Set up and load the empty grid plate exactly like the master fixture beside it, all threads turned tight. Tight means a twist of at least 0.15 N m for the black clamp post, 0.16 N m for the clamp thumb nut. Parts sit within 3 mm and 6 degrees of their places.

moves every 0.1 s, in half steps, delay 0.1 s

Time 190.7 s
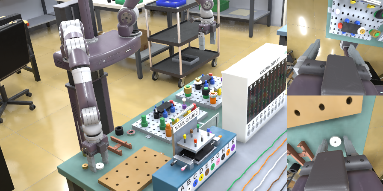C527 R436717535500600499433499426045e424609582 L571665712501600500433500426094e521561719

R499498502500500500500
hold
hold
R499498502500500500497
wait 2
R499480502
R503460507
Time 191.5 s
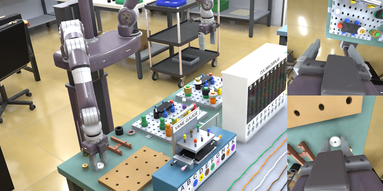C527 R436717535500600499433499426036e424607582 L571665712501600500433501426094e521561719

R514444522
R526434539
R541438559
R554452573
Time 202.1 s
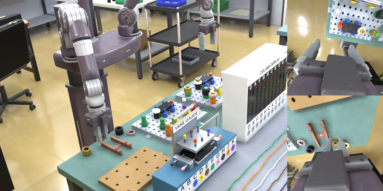C527 R443697557500600499433499426022e428582595 L571666712501600500433501426094e521561719

R571492580
R569496579
R571498580
R569500579
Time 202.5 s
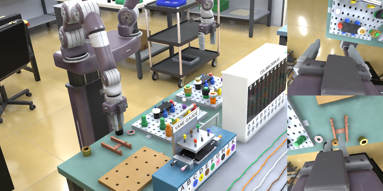C527 R459696574500600499433499426022e439578604 L571666712501600500433501426094e521561719

R567500578
R569498579500500500500
R570498577
R570500577
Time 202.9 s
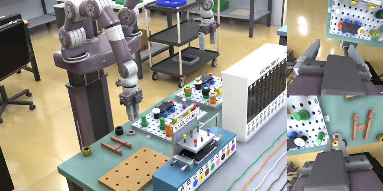C527 R475696591500600498433499426022e450577615 L571666712501600500433501426094e521561719

R567500578
R567498575
R563498570
R555502561
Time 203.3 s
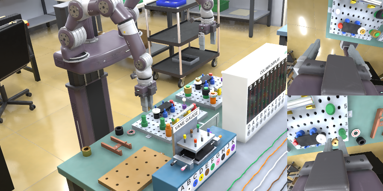C527 R490696608500600498433499426022e459578626 L571666712501600500433500426094e521561719

R537508544
R519512526
R507508510
hold
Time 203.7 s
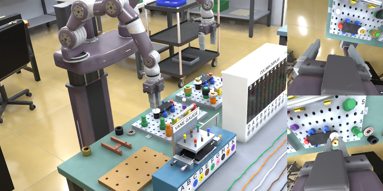C527 R496698614500600499433500426022e463580629 L571666712501600500433500426094e521561719

hold
hold
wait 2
R496498499
hold
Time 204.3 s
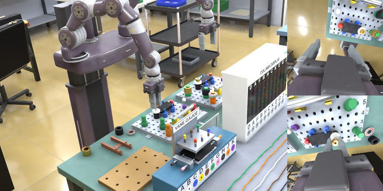C527 R496698614500600499433500426022e463580629 L571666712501600500433500426094e521561719

R497500498
hold
R497498500
hold
R497500500
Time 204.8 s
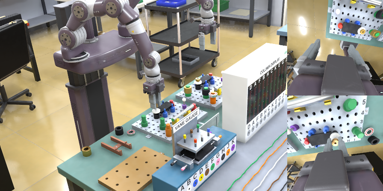C527 R496698614501600499433500426022e463580629 L571666712501600500433500426094e521561719

R498506499
R498508499
R497506500
R497506500
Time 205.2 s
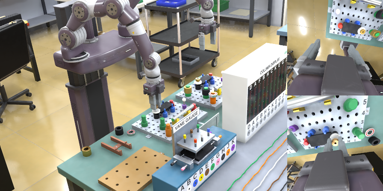C527 R496700614500600499433500426022e463582629 L571666712501600500433500426094e521561719

R497506500
R497504500
hold
hold
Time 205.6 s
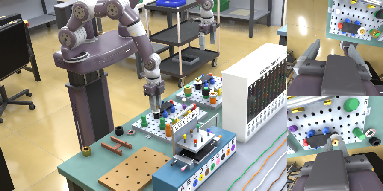C527 R496700614501600499433500426022e464582629 L571666712501600500433500426094e521561719

hold
R497502500500522500500
R497502500500560500500
R497500500500584500500
R497500500500592500500
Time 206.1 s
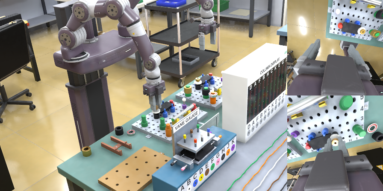C527 R496700614500600499414500449022e464583629 L571666712501600500433500426094e521561719

R497500500498594499500
R497500500498596499500
R497502500500596500500
R499500502501596498500
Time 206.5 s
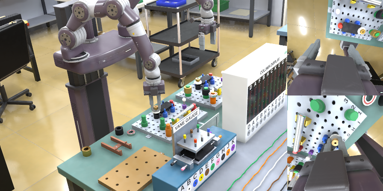C527 R496700614500600499402500519022e464583629 L571666712501600500433500426094e521561719

R499500502498594499500
R500500500498594499500
R500500500500594497500
R500500500500596497500
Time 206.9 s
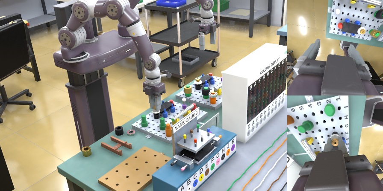C527 R496701614500600499439501580022e464583629 L571666712501600500433500426094e521561719

R500500500500594497500
R500500500498594499500
R500500500498574499500
R501500498498536499500
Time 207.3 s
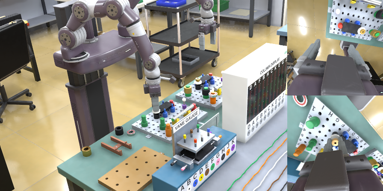C527 R496701614500600499505501600022e464583629 L571666712501600500433500426094e521561719

hold
hold
R498498499500500500500
hold
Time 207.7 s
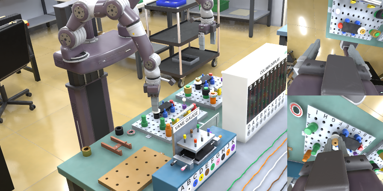C527 R496701614500600500514500599022e464583629 L571666712501600500433500426094e521561719

hold
hold
R497498500
hold
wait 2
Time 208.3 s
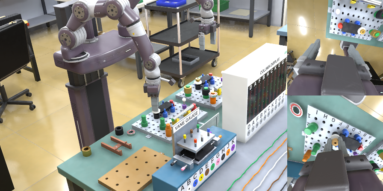C527 R496701614500600500514500599022e464583629 L571666712501600500433500426094e521561719

R497498500500500500510
hold
hold
R498500499500468497500
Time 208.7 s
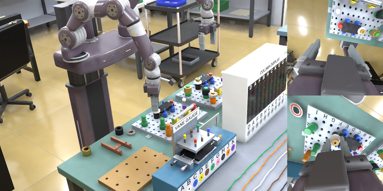C527 R496700614500600500514500599032e464583629 L571666712501600500433500426094e521561719

R500500497500422497500
R498500499500396500500
R500498500502386501500
R499498502503386500500
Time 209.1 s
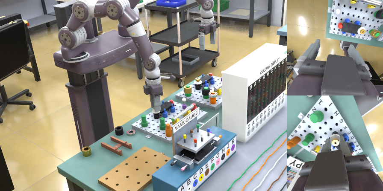C527 R496701614500600499445501583032e464583629 L571666712501600500433500426094e521561719

R497500500503388500500
R496500499500386500500
R496498499500386500500
R497498500503386500500
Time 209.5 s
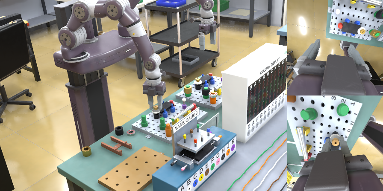C527 R496701614500600500401500511032e464583629 L571666712501600500433500426094e521561719

R497498500503386500500
R497498500500386500500
R497498500500388500500
R497498500502386501500
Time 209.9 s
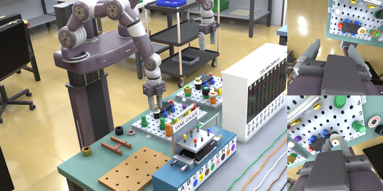C527 R496701614499600500428500431032e464583629 L571666712501600500433500426094e521561719

R497500498502386501500
R497500498501388498500
R497498500501388498500
R497498500502386501500
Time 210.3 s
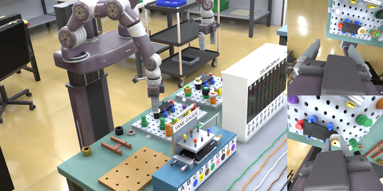C527 R496701614499600500507500400032e464583629 L571666712501600500433500426094e521561719

R497498500502388501500
R497498500500386500500
R497498500500386500500
R497500500501386498500
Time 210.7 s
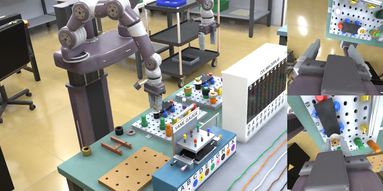C527 R496701614499600499581500442032e464583629 L571666712501600500433500426094e521561719

R497500498501386498500
R497498498500386500500
R497498500502388501500
R499498502502388501500
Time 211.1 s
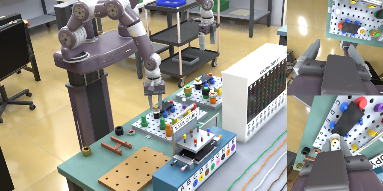C527 R496701614499600499597501526032e464583629 L571666712501600500433500426094e521561719

R497498500501388498487
R497498500501418498500
R498498499500464500500
R498498499500522500500
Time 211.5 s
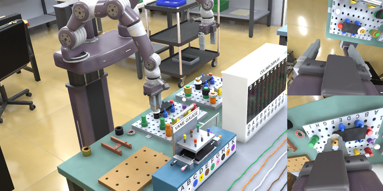C527 R496701614500600499566501575023e464583629 L571666712501600500433500426094e521561719

R497498500498578499500
R497498500498608499500
R497498500500614500500
R497498500500612500500
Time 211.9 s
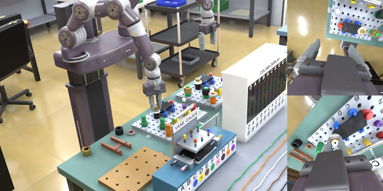C527 R496701614499600499599501513023e464583629 L571666712501600500433500426094e521561719

R497498500498612499500
R497498500497614500500
R497500500499612502500
R497500500498614499500
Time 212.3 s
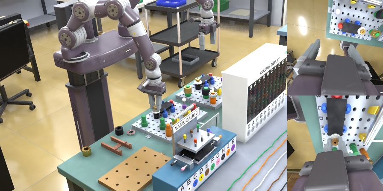C527 R496701614499600499574500432023e464583629 L571666712501600500433500426094e521561719

R497500500498614499500
R498500499500614500500
R498500499498614499500
R498500499497612500500
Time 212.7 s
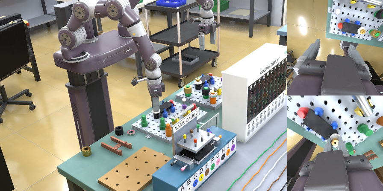C527 R496701614499600500495500400023e464583629 L571666712501600500433500426094e521561719

R498500499498612499500
R498500499498614499500
R498500499498614499500
R498500499497612500500
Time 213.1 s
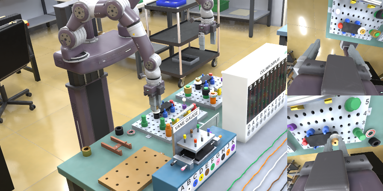C527 R496701614500600501420500441023e464583628 L571666712501600500433500426094e521561719

R498500499497612500500
R498500499498612499500
R498500499498614499500
R498500499498614499500
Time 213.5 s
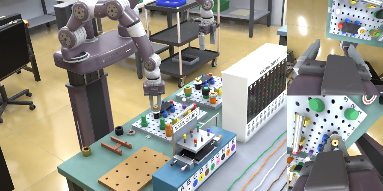C527 R496701614500600500403500523023e464583628 L571666712501600500433500426094e521561719

R498500499498614499500
R498500499497614500500
R498500499497614500500
R498500499498614499500
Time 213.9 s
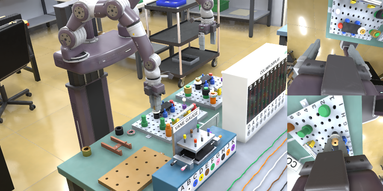C527 R496701614500600500455500589023e464583629 L571666712501600500433500426094e521561719

R498500499498614499500
R498500499498582499500
R498500499498534499500
hold
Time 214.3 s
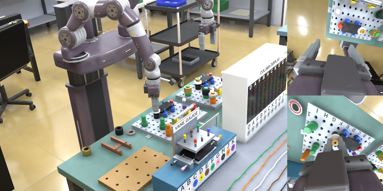C527 R496701614501600500513500599023e464583629 L571666712501600500433500426094e521561719

hold
R498500499498500499510
hold
hold
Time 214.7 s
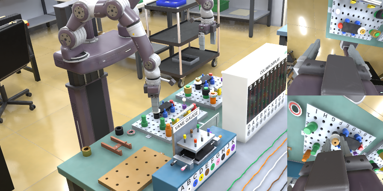C527 R496701614501600499514501599033e464583629 L571666712501600500433500426094e521561719

hold
R496498499500490500500
R494498501500448500500
R496498499500406500500
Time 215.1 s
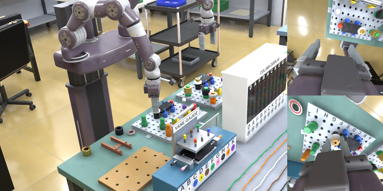C527 R496701614501600499496501600033e464583629 L571666712501600500433500426094e521561719

R496498499500388500500
R497498500500384500500
R497498500500386500500
R498498499500386500500
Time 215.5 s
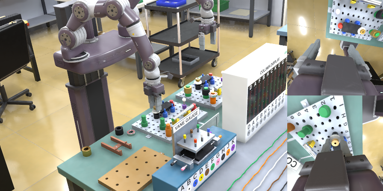C527 R496701614501600499421501561033e464583629 L571666712501600500433500426094e521561719

R498498499500388500500
R497498500500386500500
R497498500501386498500
R497500500501388498500
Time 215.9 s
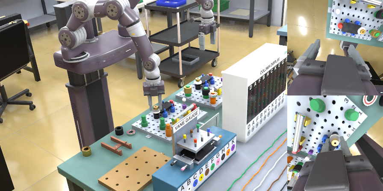C527 R496701614501600500402501478033e463583629 L571666712501600500433500426094e521561719

R497500500500388500500
R497498500500386500500
R497498500500388500500
R497498500500386500500
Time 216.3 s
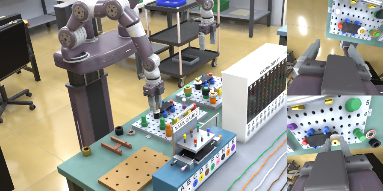C527 R496701614501600500454501411033e463583628 L571666712501600500433500426094e521561719

R496498499500386500500
R496498499500388500500
R497498500500388500500
R497500500500388500500
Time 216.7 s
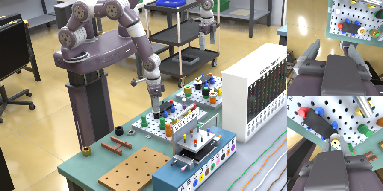C527 R496701614500600501538500408033e463583628 L571666712501600500433500426094e521561719

R498500499498386499500
R498498499498384499500
R497498500500386500500
R497498500500388500500
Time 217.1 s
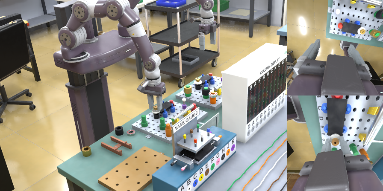C527 R496701614500600500596500471033e464583629 L571666712501600500433500426094e521561719

R497498500500386500500
R497498500500388500500
R497498498500386500500
R497498498501398498487
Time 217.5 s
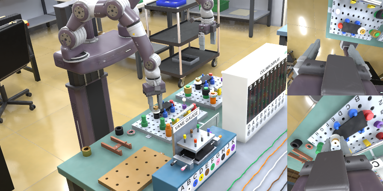C527 R496701614500600499584501555033e464583629 L571666712501600500433500426094e521561719

R497500500501440498500
R496500499500480500500
hold
R496500499500512500496
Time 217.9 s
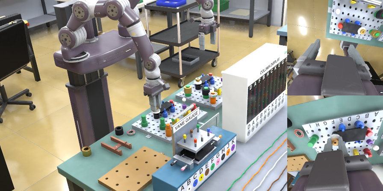C527 R496701614500600499566500575023e464583629 L571666712501600500433500426094e521561719

R496500499500556500500
R496500499500596500500
R496500499500612500500
R496500499500612500500
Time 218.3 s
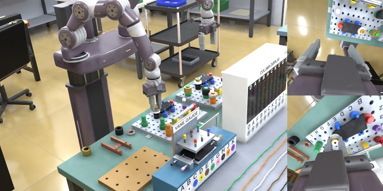C527 R496701614500600499597500524022e464583629 L571666712501600500433500426094e521561719

R496500499500614500500
R496500499500614500500
R497500500500616500500
R497500500500614500500
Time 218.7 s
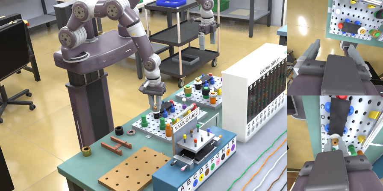C527 R496701614500600500580500440022e464583629 L571666712501600500433500426094e521561719

R497500500500614500500
R497500500500614500500
R497500500500614500500
R497500500500614500500
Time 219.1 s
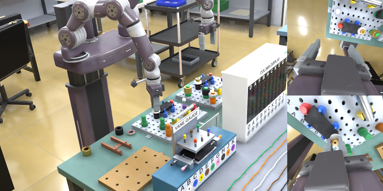C527 R496701614501600500506500400022e463583629 L571666712501600500433500426094e521561719

R498500499500614500500
R498500499500614500500
R498500499500614500500
R497500498500614500500
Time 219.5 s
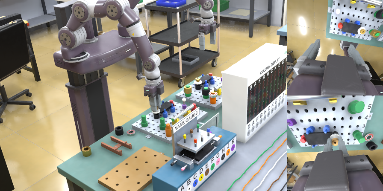C527 R496701614501600500426501432022e464583629 L571666712501600500433500426094e521561719

R497500498500612500500
R497500498500614500500
R497500498500614500500
R497500498500612500500
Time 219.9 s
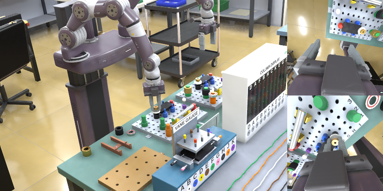C527 R496701614501600500401501513022e464583629 L571666712501600500433500426094e521561719

R497500498500612500500
R497500498500614500500
R497500498500614500500
R496500499500614500500
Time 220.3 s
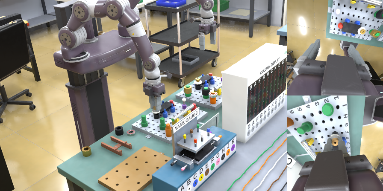C527 R496701614501600499455501589022e464583629 L571666712501600500433500426094e521561719

R496500499500616500500
R496500499500604500500
R496500499500558500500
R496500499500520500500
